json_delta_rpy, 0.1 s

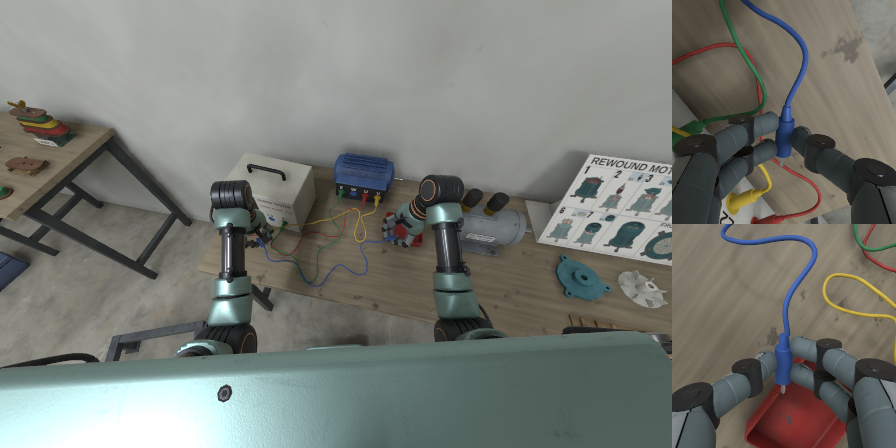R 463 -194 99, 5 26 -96, 89 42 16, 8, tips 0 -13 145, 12 13 146, -12 11 146. L 477 213 84, 5 2 -100, -63 78 -1, 7, tips 0 13 145, 12 -12 147, -12 -12 147. Base. Camera 122 -5 721, 54 -3 -84, -5 -100 0

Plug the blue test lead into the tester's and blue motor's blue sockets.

{"right": {"position": {"x": 21.9, "y": 15.9, "z": 0.2}, "rotation": {"roll": -1.0, "pitch": -1.5, "yaw": 5.9}, "grip": 0.00}, "left": {"position": {"x": 7.9, "y": -0.1, "z": 0.0}, "rotation": {"roll": 0.0, "pitch": 0.2, "yaw": -6.5}, "grip": 0.00}}
